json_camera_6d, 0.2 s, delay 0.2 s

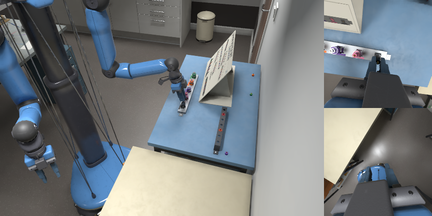R -433 265 946, 16 83 53, -88 36 -31, 40. L 116 -57 1358, 30 73 62, -30 69 -66, 14. Base. Camera 1067, -4 -70 -71
{"right": {"position": [-0.433, 0.265, 0.946], "rotation": [0.449, 0.417, -0.790, -0.880, 0.362, -0.309], "gripper": 0.040}, "left": {"position": [0.116, -0.057, 1.358], "rotation": [0.904, -0.016, -0.427, -0.300, 0.686, -0.663], "gripper": 0.014}, "base": [0.000, 0.000, 0.000]}

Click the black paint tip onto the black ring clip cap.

{"right": {"position": [-0.433, 0.265, 0.947], "rotation": [0.449, 0.417, -0.790, -0.880, 0.362, -0.309], "gripper": 0.040}, "left": {"position": [0.116, -0.049, 1.364], "rotation": [0.904, -0.017, -0.426, -0.300, 0.686, -0.663], "gripper": 0.000}, "base": [0.000, 0.000, 0.000]}
